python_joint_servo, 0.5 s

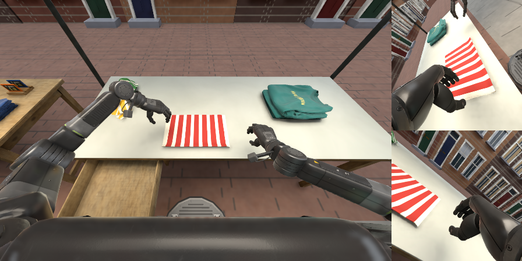R joints 9 70 -44 133 -10 -52 79, 400 -259 931, 42 3 -91, 90 8 42, 30, tips 15 24 124, 21 69 125, 4 70 125, -12 70 122, -27 72 110. L joints 51 42 -49 88 85 -73 -47, 492 179 938, 3 2 -100, -22 98 1, 50, tips 15 -15 124, 21 -79 125, 4 -80 126, -13 -79 122, -27 -82 109. Torso joints 364. Base. Head 0 54. Camera 66 -1 1447, 58 0 -81, 0 -100 0
right.servo_j([0.161, 1.217, -0.772, 2.325, -0.174, -0.903, 1.374])
right.gripper.move(0.030)
right.move_thumb(0.015, 0.024, 0.124)
right.move_index(0.021, 0.069, 0.125)
right.move_middle(0.004, 0.070, 0.125)
right.move_ring(-0.012, 0.070, 0.122)
right.move_little(-0.027, 0.072, 0.110)
left.servo_j([0.885, 0.727, -0.852, 1.532, 1.485, -1.268, -0.817])
left.gripper.move(0.050)
left.move_thumb(0.015, -0.015, 0.124)
left.move_index(0.021, -0.079, 0.125)
left.move_middle(0.004, -0.080, 0.126)
left.move_ring(-0.013, -0.079, 0.122)
left.move_little(-0.027, -0.082, 0.109)
torso.move(0.364)
base.move(0.000, 0.000, 0.000)
head.move(0.001, 0.942)

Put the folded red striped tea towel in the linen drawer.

right.servo_j([0.161, 1.216, -0.772, 2.325, -0.175, -0.902, 1.374])
right.gripper.move(0.031)
right.move_index(0.021, 0.070, 0.126)
right.move_ring(-0.013, 0.069, 0.122)
left.servo_j([0.953, 0.653, -0.899, 1.431, 1.610, -1.256, -0.907])
left.move_thumb(0.015, -0.014, 0.124)
left.move_index(0.021, -0.080, 0.126)
left.move_ring(-0.013, -0.080, 0.122)
left.move_little(-0.027, -0.081, 0.109)
head.move(-0.001, 0.941)
